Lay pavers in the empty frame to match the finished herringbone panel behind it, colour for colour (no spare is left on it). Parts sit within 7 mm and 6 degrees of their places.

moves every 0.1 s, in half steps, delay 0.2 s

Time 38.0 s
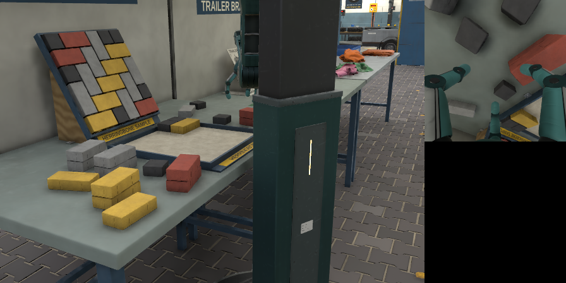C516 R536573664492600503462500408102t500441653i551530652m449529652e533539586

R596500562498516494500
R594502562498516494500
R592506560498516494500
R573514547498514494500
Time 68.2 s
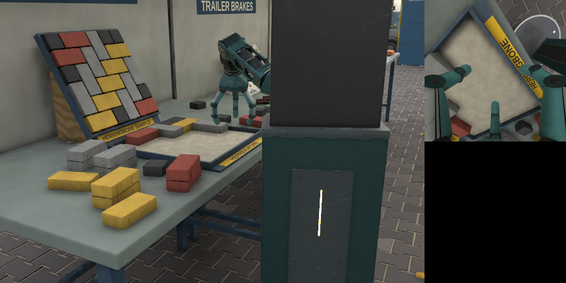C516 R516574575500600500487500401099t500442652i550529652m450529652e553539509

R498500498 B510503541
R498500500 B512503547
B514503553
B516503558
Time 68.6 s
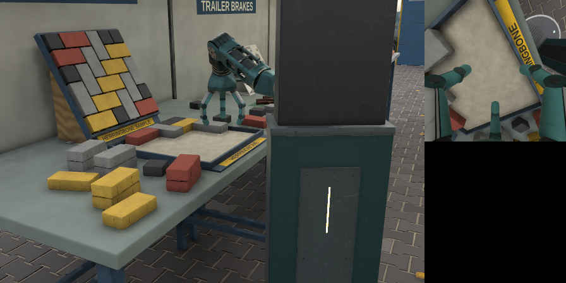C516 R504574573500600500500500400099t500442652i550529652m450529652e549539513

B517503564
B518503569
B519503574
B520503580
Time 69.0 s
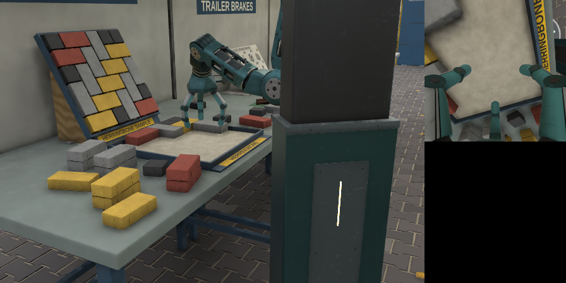C516 R488573567500600500519500402099t500442652i550529652m450529652e543539517

B520503580
R505508520 B520503581
B521503580
B522503580
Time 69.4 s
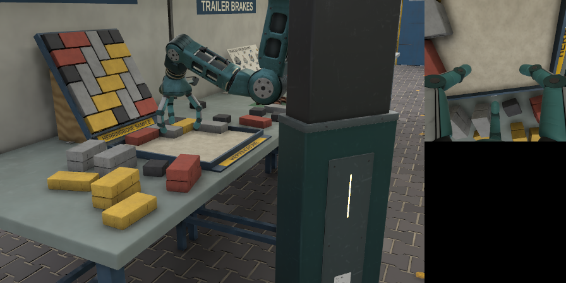C516 R468574557500600500542500409099t500442652i550529652m450529652e534539521

B521503579
B520503578
B519503577
B519503575
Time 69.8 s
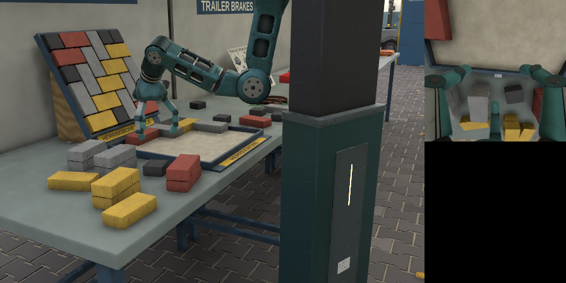C516 R451574539500600501564500423099t500442652i550529652m450529652e525539523

B518503571
B517503568
B515503564
B514503560
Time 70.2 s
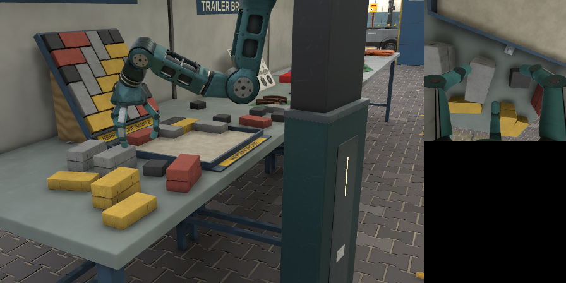C516 R441574524500600499580500439099t500442652i550529652m450529652e516539523

B513503556
B512503550
B510503542
R500500504 B508502536
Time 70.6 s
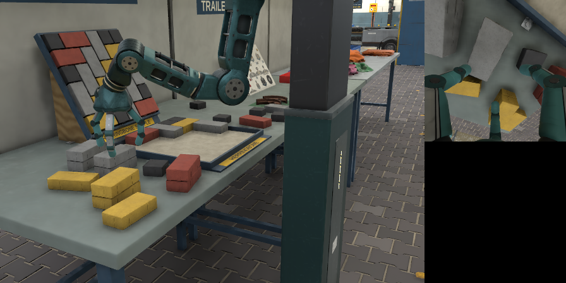C516 R435574508500600500589500454099t500442652i550529652m450529652e510539521

B507502530
B505502524
B503502516
B501502509
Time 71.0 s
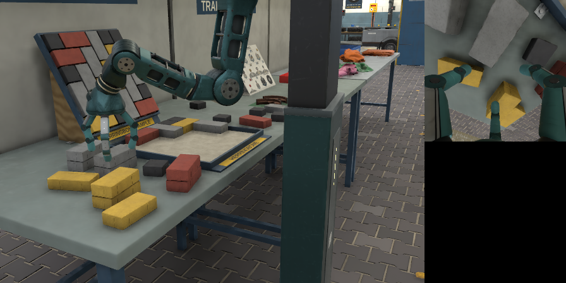C516 R433574501500600500592500462099t500442652i550529652m450529652e506539520

hold
R500500502
hold
hold
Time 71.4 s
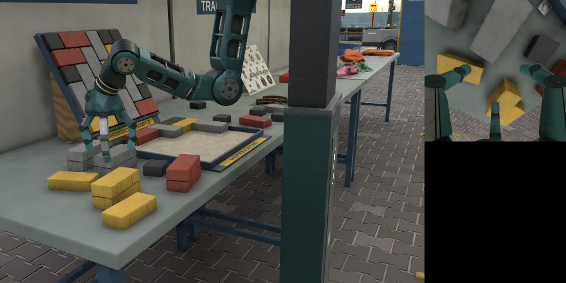C516 R434574500500600500593500463099t500442652i550529652m450529652e506539520

hold
hold
hold
R482490499500508500500 B500500500
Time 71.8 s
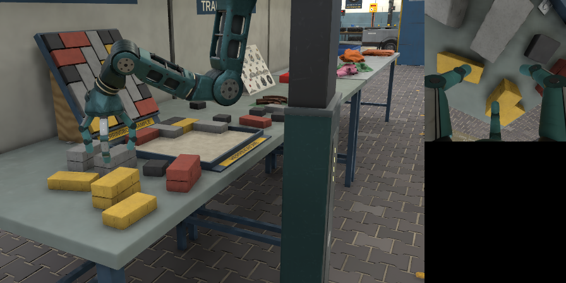C516 R434574499500600500593500463099t500442652i550529652m450529652e506539519

R464482498500516500500
R442486498500522500500
R430500499500528500500
R422512499500532500500
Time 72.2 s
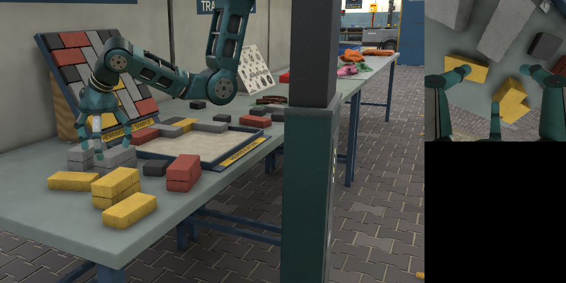C516 R427572499500600500589500455099t500442652i550529652m450529652e499538517

R426520499500530500500
R444526500500522500500
R464532500500516502500
R482544501
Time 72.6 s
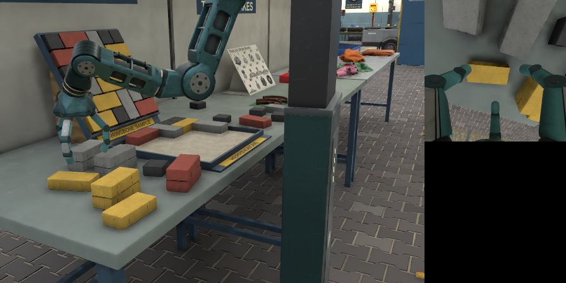C516 R413576499501600500579499438099t500442652i550529652m450529652e486533512

R494552500
R500536500500500500500
R502514500
hold
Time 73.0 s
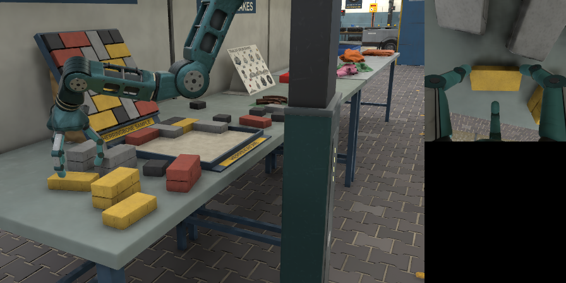C516 R410584499500600500576500435099t500442652i550529652m450529652e485533512

hold
R502522502500502500500t500503500i494497501m505497500
R502542506500504500500t500509500i489494501m510494500
R504536506t500510500i489494500m511494500
Rt500509500i490494500m510494500
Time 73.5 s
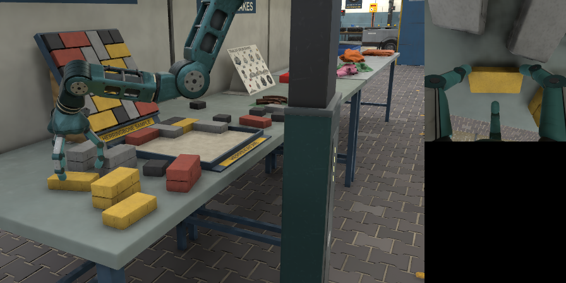C516 R411587499500600500575500434095t500444652i548528652m452528652e485533512

Rt500510500i490494500m499500500
Rt500512500i501500500
Rt500509498i488493497m513492498
Rt500516495i476486492m528484493
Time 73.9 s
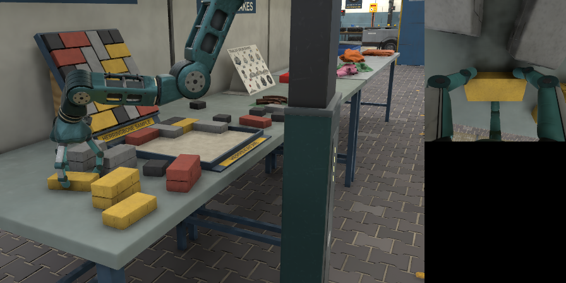C516 R411590500500600500575500434076t500455653i538522653m456525653e486533512

Rt500523491i466481485m539477485
Ri470483487
Rt500519493i472484487m538478486
Rt500515495i474485488
